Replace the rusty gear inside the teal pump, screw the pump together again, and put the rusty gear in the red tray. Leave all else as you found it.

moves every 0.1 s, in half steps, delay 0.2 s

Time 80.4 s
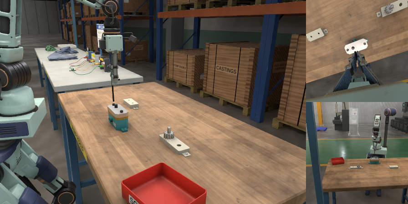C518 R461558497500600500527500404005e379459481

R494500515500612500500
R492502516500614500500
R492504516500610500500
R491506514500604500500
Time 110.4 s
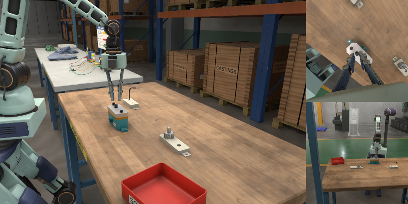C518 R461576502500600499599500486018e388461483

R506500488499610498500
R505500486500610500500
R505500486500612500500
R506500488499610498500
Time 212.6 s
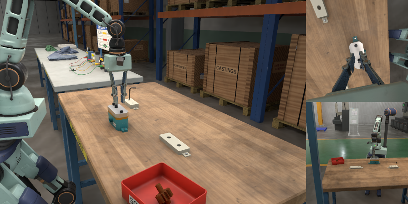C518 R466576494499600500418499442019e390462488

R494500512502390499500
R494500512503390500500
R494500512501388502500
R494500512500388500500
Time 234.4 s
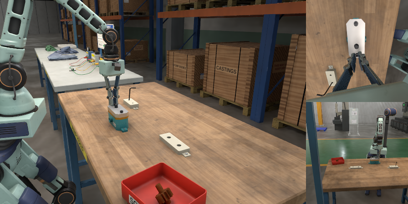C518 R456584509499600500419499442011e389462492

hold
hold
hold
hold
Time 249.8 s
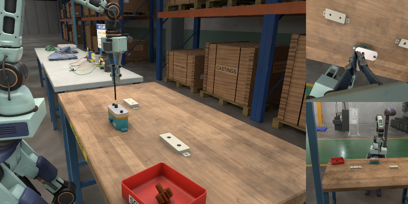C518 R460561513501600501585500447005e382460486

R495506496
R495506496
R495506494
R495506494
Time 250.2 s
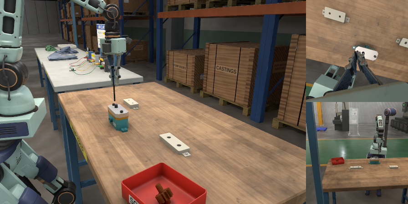C518 R459562512501600501585500447005e381460485

R498506497
R499508498
R500510500
R500508500
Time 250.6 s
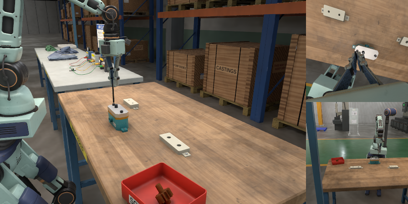C518 R458563511501600501585500447005e381460485

R500508500
R500500500
hold
hold
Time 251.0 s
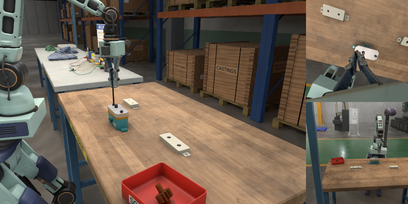C518 R458564511501600501585500447005e381460485

hold
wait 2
R498500501500496500500
R500502503500492500500
R500502503500494500500
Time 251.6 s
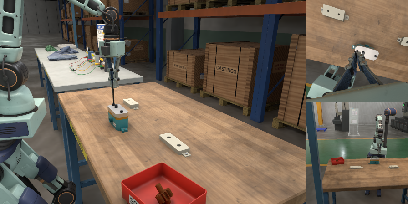C518 R458564511501600501585500447005e381460485

hold
R500502500500506500500
R499502498500514500500
R499502498500512500500
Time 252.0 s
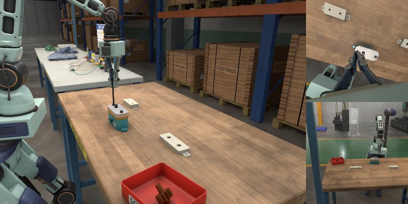C518 R458565511500600501587500450005e381460485

R499502496500502500500
R500504497500492500500
R500504497500486500500
R502502499
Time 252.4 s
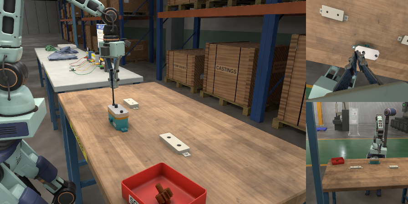C518 R458565511501600501583500445005e381460485

R503502500498502501500
R504502502498510501500
R504502502499512498500
R500502503
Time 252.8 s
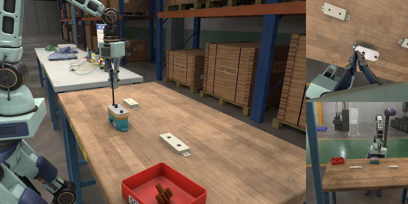C518 R458565511500600502586501449005e382460485

R498502501500496497500
R498502501502488499500
R497502500501486502500
R499502498500494500500
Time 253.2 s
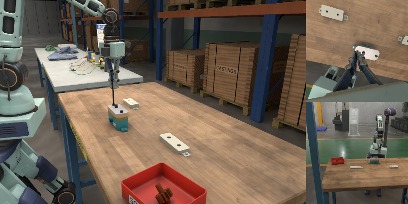C518 R458566511501600501584500446005e381460486

R500504500500504500500
R502504499500508500500
hold
hold
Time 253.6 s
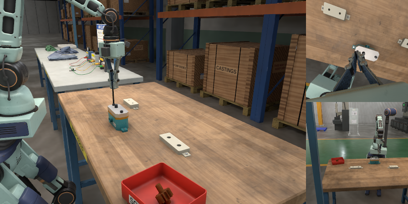C518 R458566511501600501586500449005e381460485

hold
R502504499500502500500
R502504499500512500500
R502504499500522500500
R502504499499526498500
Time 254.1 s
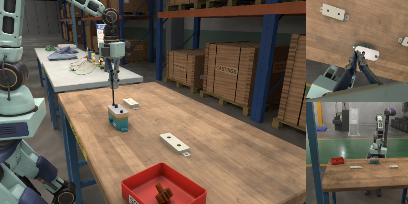C518 R458566511501600502585500447005e382460485

R503504498500528500500
R502504496502530499500
R502504496502530499500
R503504498500524500500
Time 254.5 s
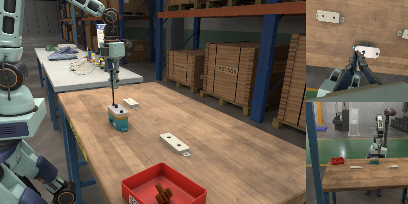C518 R458566511501600501574500433005e382460486

R503504498500518500500
R500504497500514500500
R500504497502514499500
R502504499500514500500
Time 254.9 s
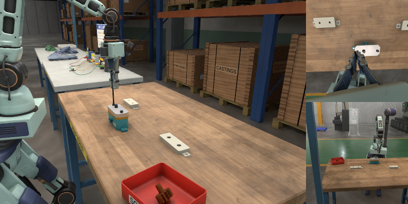C518 R459566510501600501564500423005e382460486

R502504499500514500500
R500504497502512499500
R500504497502512499500
R503504498501514502500
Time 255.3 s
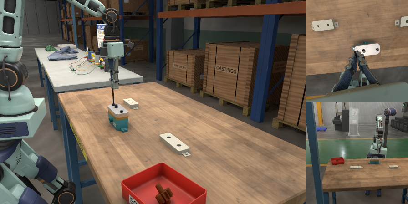C518 R459566510501600500558499418005e382460486

R500500500500498500500
hold
hold
hold
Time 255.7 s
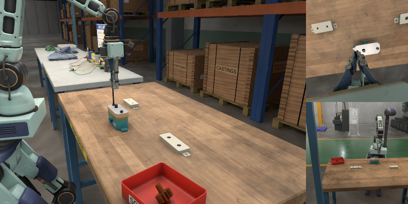C518 R459566510501600500556500417005e381460486

hold
R500494500500496500500
R501486502500494500500
R503476508500494500500
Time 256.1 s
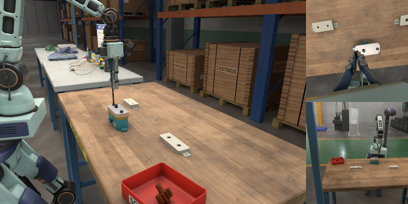C518 R459566510502600501556500417005e381460486

R507470522500492500500
R514472555500484500500
R520480587500474500500
R524496612500466500500
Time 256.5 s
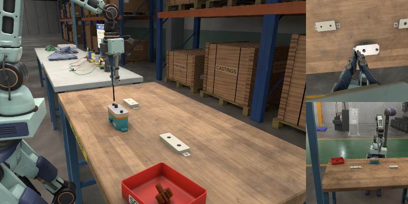C518 R460561512502600501560500420005e381460486

R520510620500460500500
R517516622500458500500
R515520624503456500500
R514528619503458500500
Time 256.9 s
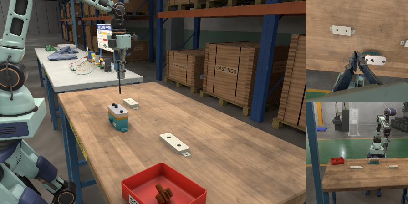C518 R464559535501600500578500437005e391463492

R514538612502460499500
R513550595502468499500
R511554572502476499500
R508550551504482499500
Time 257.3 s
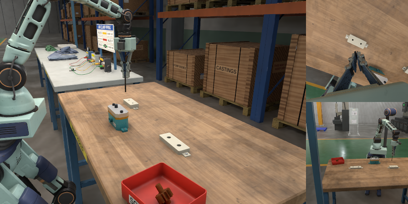C518 R467565561500600501594500465005e405471504

R505542534502488499500
R503526518502494499500
hold
hold
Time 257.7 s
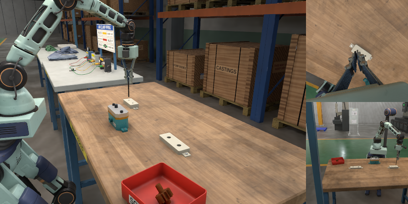C518 R468576573500600501598501479005e412478511

R500498497
hold
hold
hold
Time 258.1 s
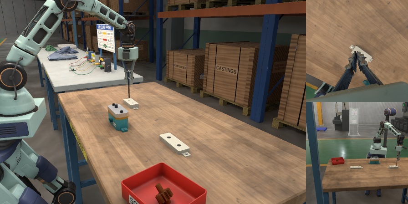C518 R469577574500600502598500480005e412478512

R500502497
R499504496
R498506491
R498506491
R498506494
R499508498
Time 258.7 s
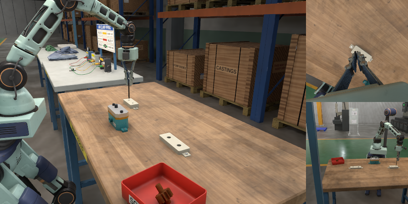C518 R468578573500600502598500480005e412478511

R500510500
R500512500
R500510500
R500510500502500499500
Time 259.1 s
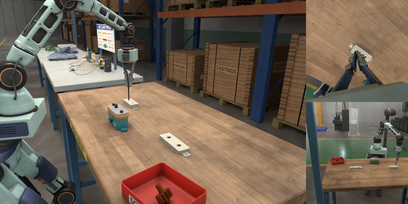C518 R468580572500600502598500480005e412478511

R500510500
R500510500
R500510500
R500510500
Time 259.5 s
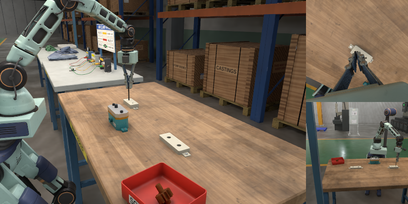C518 R468582572501600503598500480005e413478511

R500510500
R500510500
R500510500
R500510500
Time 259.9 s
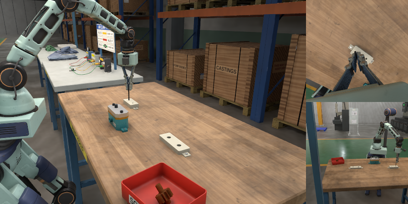C518 R468584572500600503598500480005e413479511

R500500500
hold
hold
hold
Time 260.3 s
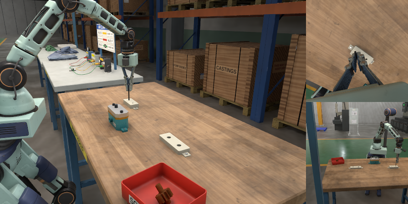C518 R468585572501600503598500480005e413479512

hold
hold
R500500500500500500524
hold
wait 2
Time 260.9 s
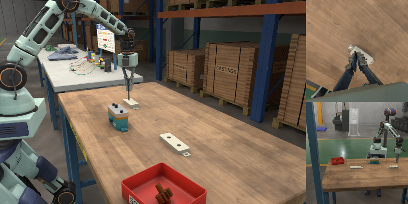C518 R468585572501600503598500480008e413479512

R500498500
R499480498
R499458498498498501500
R496444501493480500500
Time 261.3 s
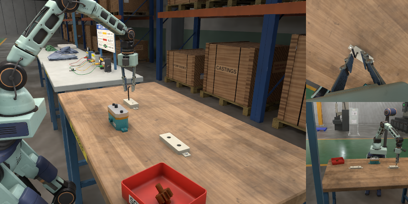C518 R468585572501600503598500480030e413479512

R491448502484456502500
R486464501474434499500
R483480500466418495500
R480492500460414490500
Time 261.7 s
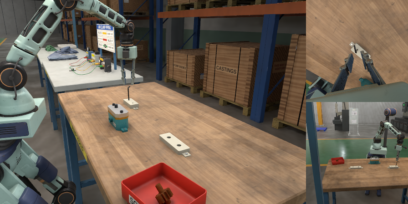C518 R467575572500600497600500496030e412478512

R477498502457418482500
R475504504460428473500
R474506505462434466500
R475510506467440462500
